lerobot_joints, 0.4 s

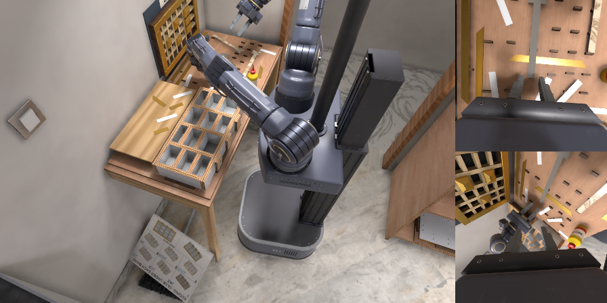R joints 97 14 43 106 30 59 -6, 353 -436 1059, 54 50 -68, -72 -14 -68, 40. L joints -37 92 23 34 -25 59 -49, 471 -328 891, -7 -33 -94, -98 19 0, 31. Torso joints 585. Base. Camera 151 770 1879, 12 -55 -83, -98 -19 -2
{"right_j1.pos": 96.6, "right_j2.pos": 14.4, "right_j3.pos": 42.9, "right_j4.pos": 106.1, "right_j5.pos": 30.2, "right_j6.pos": 59.5, "right_j7.pos": -6.4, "right_grip.pos": 36, "left_j1.pos": -37.5, "left_j2.pos": 92.5, "left_j3.pos": 23.5, "left_j4.pos": 34.2, "left_j5.pos": -25.3, "left_j6.pos": 59.2, "left_j7.pos": -49.0, "left_grip.pos": 28, "t1.pos": 585.0, "forward.pos": 0.0, "left.pos": 0.0, "turn_left.pos": 0.0}

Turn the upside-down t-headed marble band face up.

{"right_j1.pos": 96.6, "right_j2.pos": 14.5, "right_j3.pos": 42.9, "right_j4.pos": 106.0, "right_j5.pos": 30.2, "right_j6.pos": 59.5, "right_j7.pos": -6.3, "right_grip.pos": 36, "left_j1.pos": -38.0, "left_j2.pos": 94.8, "left_j3.pos": 23.4, "left_j4.pos": 32.0, "left_j5.pos": -25.3, "left_j6.pos": 58.7, "left_j7.pos": -49.4, "left_grip.pos": 28, "t1.pos": 585.0, "forward.pos": -0.1, "left.pos": 0.0, "turn_left.pos": 0.0}
